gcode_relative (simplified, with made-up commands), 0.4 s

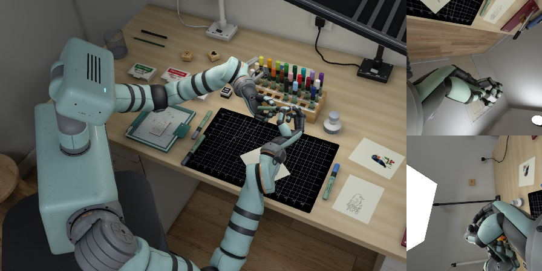R 594 5 349, 22 74 63, 89 12 -45, 1, tips 17 29 91, 15 49 92, 5 36 63. L 568 58 300, 32 -77 55, 23 62 75, 4, tips 12 -31 104, 18 -49 105, 4 -48 104. Camera 239 -739 1195, 11 65 -75, 96 -27 -10

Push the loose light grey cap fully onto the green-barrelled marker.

T1 G91 G1 X2.0 Y-5.3 Z4.1 A-0.5 B-0.9 C-0.9 S0.3
T1 M100 (thumb) -2.1 1.0 -0.7
T1 M100 (index) 0.1 0.1 -1.0
T2 G91 G1 X0.0 Y0.0 Z0.0 A0.0 B0.0 C0.0 S0.0
